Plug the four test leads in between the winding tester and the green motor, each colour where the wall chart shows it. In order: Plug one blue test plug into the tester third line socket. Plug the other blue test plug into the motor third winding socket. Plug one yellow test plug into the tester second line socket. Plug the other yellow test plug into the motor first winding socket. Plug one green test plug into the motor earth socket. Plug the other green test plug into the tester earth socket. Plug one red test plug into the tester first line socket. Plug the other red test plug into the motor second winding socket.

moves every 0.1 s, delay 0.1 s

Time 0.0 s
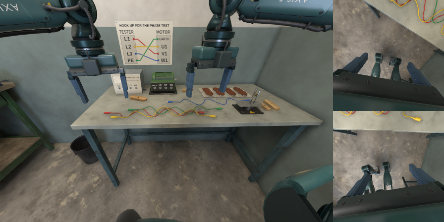C534 R533538333500600499596500528110e596495296 L452541331500600500596500527110e408499272 E484534

hold
B503499499
B511498495
B523495489
B534493484
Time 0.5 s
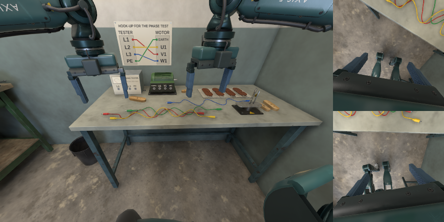C534 R533537333500600499596500528110e596495296 L452541331500600501596500527110e408499272 E484534

B543490480
B551488477
B558486474
B562486472
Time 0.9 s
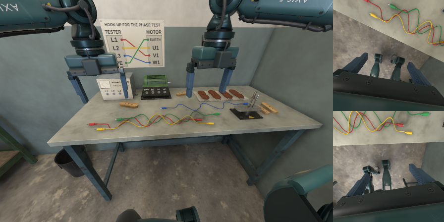C534 R533538333500600499596500528110e596495296 L452541331500600501596500527110e408499272 E484534

B564485470
B565485470
B563485471
B559486473
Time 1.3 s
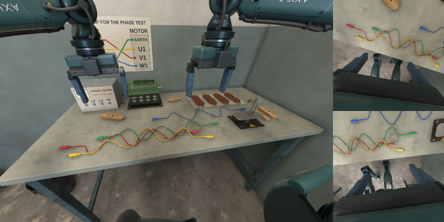C534 R533538333500600499596500528110e596495296 L452541331500600500596500527110e408499272 E484534

B553487475
B546490478
B537492483
B527494488
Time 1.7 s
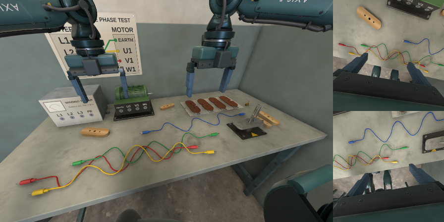C534 R533538333500600499596500528110e596495294 L452541331500600500596500527110e408499269 E484534

B516496493
hold
hold
B500500500
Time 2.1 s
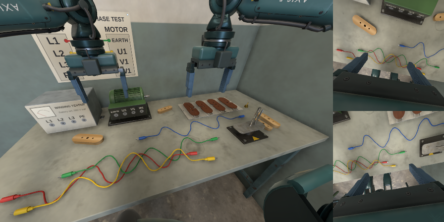C534 R533538333500600499596500528110e596495296 L452541331500600500596500527110e408499272 E484534

E511501
E531504
E549506
E550506
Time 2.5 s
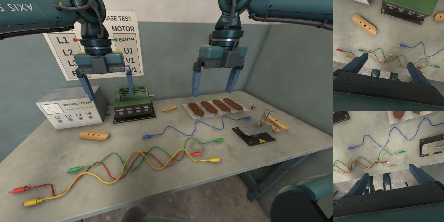C535 R543537329500600499598500518110e602495286 L463541335500600500598500518110e413499281 E489535

hold
hold
hold
hold
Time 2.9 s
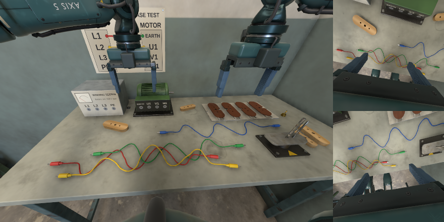C535 R554537324500600499600500507110e608495274 L475540339500600500600500506110e419499291 E496535

hold
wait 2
R508503503501504500460 L502503501501496500460
R517507507503508500460 L505506502502492500460
R526510511504512500460 L508509502504487501460
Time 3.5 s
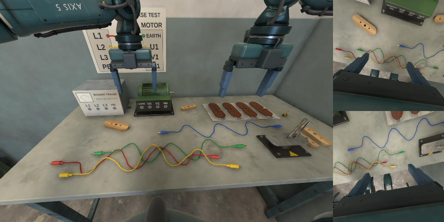C535 R558538325500600501600500501096e610496273 L476542339500600502599500512096e420499291 E496535

R532512513505515500460e519520494 L509511503505484501460
R535513514506517500460 L509512503505483501460
R537514514506518499460 L510512503505483502460
R537514515506518498460 L510512503505482502460
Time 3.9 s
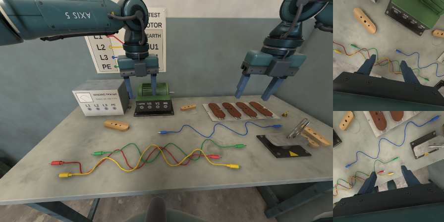C535 R572544331501600509597501476060e618505270 L480547340496600509593500536060e422498291 E496535

R536514515505517498466e513520495 L510512503506482502466
R537514515505517498500 L509513503505482503500
R538514514505518497500 L509513502505483503500
R538513514506518497500 L509512502505482503500e518494501
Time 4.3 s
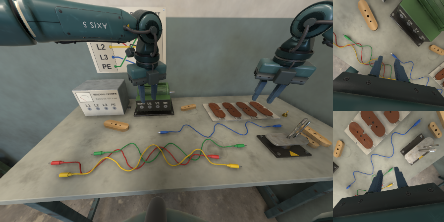C535 R586549336507599514589501455028e622511268 L484551342490599514582500557028e427496292 E496535

R537513514505517496500 L509512502504482504500e521495501
R537514514505517496500e506515500 L509512502504482504500e522498502
R537514514505518496500 L509513502504483504500e522501503
R538514513504518496500 L509512502503483504500e523502503
